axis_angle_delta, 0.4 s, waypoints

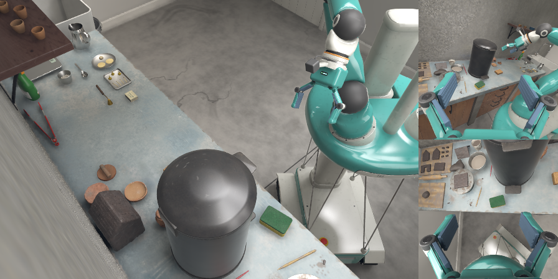R 254 -387 441, 54 -29 -79, -70 -68 -22, 96. L 356 102 547, 10 -99 -7, -96 -12 24, 96. Camera 837 -646 1094, -61 -1 -79, 0 100 -1

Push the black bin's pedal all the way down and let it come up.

right position: 0.3 -2.4 -6.5; rotation: 0.46 0.39 -0.80 17.4; gripper: 5.6
left position: 0.0 0.0 0.0
